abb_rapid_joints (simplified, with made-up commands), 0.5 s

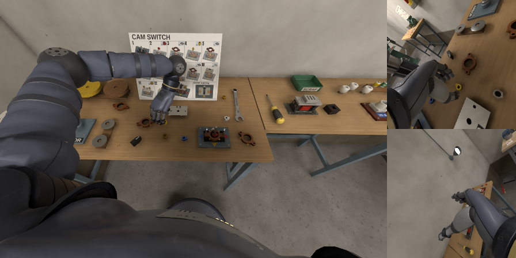R joints -34 58 94 141 70 -67 116, 358 -444 1327, 90 43 -4, 43 -90 0, 96, tips 15 -12 123, 21 106 124, 4 106 125, -13 107 122, -28 104 102. L joints 91 36 -106 86 107 -108 -155, 468 247 913, 0 0 -100, 91 -42 0, 40, tips 15 -19 124, 21 -74 125, 4 -75 125, -12 -75 121, -27 -77 109. Torso joints 693. Head 14 56. Camera 119 17 1392, 54 13 -83, 24 -97 0
T_ROB_R: MoveAbsJ [-33.5,58.4,93.7,140.7,70.1,-67.3,115.5], v10, fine, tool0;
T_ROB_R: g_MoveTo 96.0;
T_ROB_R: Set_thumb [14.9,-12.0,123.1];
T_ROB_R: Set_index [21.1,105.6,124.2];
T_ROB_R: Set_middle [3.9,106.3,125.3];
T_ROB_R: Set_ring [-12.5,106.7,121.6];
T_ROB_R: Set_little [-28.2,104.4,102.2];
T_ROB_L: MoveAbsJ [90.7,36.1,-106.2,86.1,107.1,-108.2,-154.8], v10, fine, tool0;
T_ROB_L: g_MoveTo 40.0;
T_ROB_L: Set_thumb [15.0,-19.4,124.4];
T_ROB_L: Set_index [20.8,-74.2,125.3];
T_ROB_L: Set_middle [4.2,-74.6,125.0];
T_ROB_L: Set_ring [-12.2,-74.7,121.1];
T_ROB_L: Set_little [-27.4,-76.7,109.0];
Set_torso [693.1];
Set_head [13.9,56.0];

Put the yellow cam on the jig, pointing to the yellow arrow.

T_ROB_L: MoveAbsJ [87.5,35.4,-106.6,84.4,104.7,-105.8,-155.7], v80, fine, tool0;
T_ROB_L: g_MoveTo 40.2;
T_ROB_L: Set_thumb [14.9,-19.2,124.5];
T_ROB_L: Set_index [20.8,-73.9,125.4];
T_ROB_L: Set_middle [4.1,-73.9,124.9];
T_ROB_L: Set_ring [-12.2,-75.2,121.1];
T_ROB_L: Set_little [-27.3,-77.2,109.0];
Set_head [13.8,56.0];
